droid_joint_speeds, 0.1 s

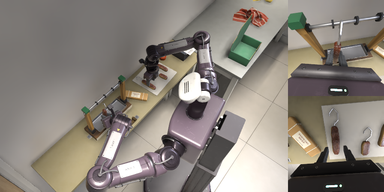R joints 112 63 -121 108 -76 6 -41, 444 -319 862, 0 0 -100, -9 -100 0, 49. L joints 113 55 -110 136 -55 -37 -42, 499 112 990, 75 -21 -62, -36 -92 -13, 16. Torso joints 664. Base. Camera -26 623 2230, 27 -49 -83, -86 -51 2

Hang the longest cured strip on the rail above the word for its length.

[0.00, 0.00, 0.00, 0.00, 0.00, 0.00, 0.00, 0.55, -0.11, 0.00, -0.02, -0.12, -0.08, -0.23, 0.55, 0.88, 0.000, 0.000, 0.000, 0.00]
